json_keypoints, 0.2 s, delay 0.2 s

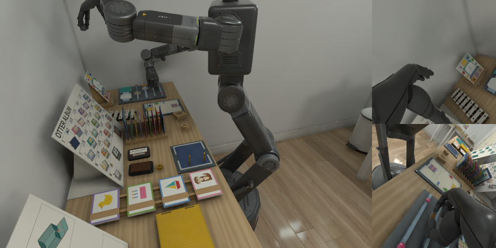R 425 -309 835, -1 3 -100, -45 89 3, 8, tips 18 30 107, 18 62 109, 6 44 67, -10 41 59, -22 40 54. L 563 -6 1268, 1 -5 -100, -100 6 -1, 96, tips 15 12 123, 21 -106 124, 4 -106 125, -13 -107 122, -28 -104 102. Base. Camera 30 986 1419, 14 -83 -54, -99 -13 -5
{"right": {"points": [426.1, -312.4, 955.1, 431.2, -322.0, 834.8, 418.5, -296.6, 835.6], "thumb": [17.7, 29.7, 107.1], "index": [17.7, 62.1, 108.6], "middle": [6.2, 44.0, 67.2], "ring": [-9.8, 40.8, 59.5], "little": [-21.5, 40.3, 53.8]}, "left": {"points": [561.5, 0.0, 1387.5, 504.7, -3.0, 1267.0, 620.5, -9.7, 1268.4], "thumb": [15.1, 12.0, 123.1], "index": [21.1, -105.7, 124.2], "middle": [4.0, -106.3, 125.3], "ring": [-12.5, -106.9, 121.6], "little": [-28.1, -104.4, 102.2]}, "base": [0.0, 0.0, 0.000]}

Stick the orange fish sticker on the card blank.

{"right": {"points": [409.6, -278.7, 954.0, 413.9, -286.4, 833.7, 403.0, -264.7, 834.4], "thumb": [17.1, 31.6, 105.8], "index": [17.9, 58.2, 107.0], "middle": [6.2, 43.6, 67.6], "ring": [-9.9, 41.0, 59.4], "little": [-21.1, 39.8, 54.1]}, "left": {"points": [561.3, 0.1, 1387.5, 504.5, -3.1, 1266.9, 620.3, -9.8, 1268.4]}, "base": [0.0, 0.1, 0.000]}
